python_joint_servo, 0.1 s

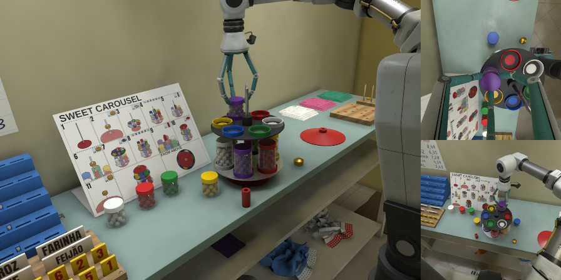R joints 122 27 -109 84 -66 88 79, 562 -53 232, 0 0 -100, -89 46 0, 44, tips 0 -28 198, 24 14 199, -25 15 199. Torso joints 287. Base. Camera -123 618 527, 71 -58 -41, -65 -76 -6
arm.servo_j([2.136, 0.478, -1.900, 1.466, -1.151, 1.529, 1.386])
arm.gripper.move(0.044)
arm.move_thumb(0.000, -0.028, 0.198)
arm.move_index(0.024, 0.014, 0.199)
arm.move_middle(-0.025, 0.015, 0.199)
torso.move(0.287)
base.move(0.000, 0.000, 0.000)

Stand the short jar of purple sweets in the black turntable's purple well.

arm.servo_j([2.140, 0.476, -1.898, 1.459, -1.147, 1.536, 1.384])
arm.gripper.move(0.045)
arm.move_index(0.025, 0.015, 0.199)
arm.move_middle(-0.026, 0.016, 0.199)
